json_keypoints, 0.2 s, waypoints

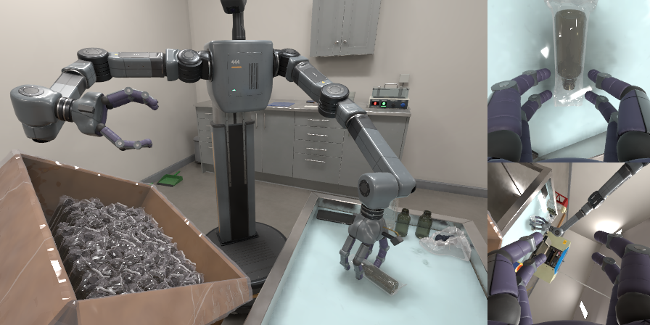R 506 -415 478, 10 96 -26, -38 27 89, 89, tips 22 -54 176, 22 54 176, -22 54 176, -22 -54 176. L 759 150 27, 1 -3 -100, 21 -98 3, 64, tips 22 42 176, 22 -41 176, -22 -41 176, -22 41 176. Camera 1244 -386 619, -89 29 -36, 32 95 -3
{"right": {"points": [493.4, -529.9, 508.9, 526.0, -429.5, 429.9, 485.0, -399.5, 526.6], "thumb": [22.1, -54.3, 176.1], "index": [22.1, 54.1, 176.3], "middle": [-22.1, 54.1, 176.3], "ring": [-22.1, -54.4, 176.3]}, "left": {"points": [757.3, 153.3, 147.1, 767.6, 108.5, 28.5, 750.2, 190.9, 25.8], "thumb": [22.1, 42.1, 176.3], "index": [22.1, -41.2, 175.9], "middle": [-22.1, -41.2, 175.9], "ring": [-22.1, 41.3, 175.9]}}

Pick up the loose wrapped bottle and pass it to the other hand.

{"right": {"points": [493.5, -530.0, 508.8, 526.1, -429.6, 429.9, 485.1, -399.7, 526.7], "thumb": [22.1, -54.5, 176.1], "index": [22.1, 54.5, 176.3], "middle": [-22.1, 54.5, 176.3], "ring": [-22.1, -54.8, 176.3]}, "left": {"points": [756.9, 153.2, 143.3, 765.1, 119.4, 24.3, 752.3, 179.9, 22.3], "thumb": [22.1, 28.9, 176.4], "index": [22.1, -30.7, 176.0], "middle": [-22.1, -30.7, 176.0], "ring": [-22.1, 30.7, 176.0]}}
